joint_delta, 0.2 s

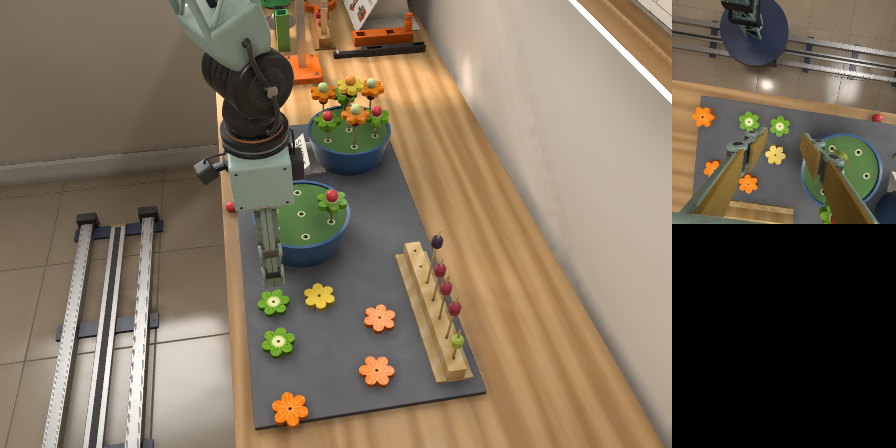R joints -30 34 128 1 17 28, 543 293 925, 1 1 -100, -1 100 1, 66. Torso joints 153. Camera 534 -356 1648, 12 69 -71, 99 -17 1

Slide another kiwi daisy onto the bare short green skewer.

R506547510493450473500
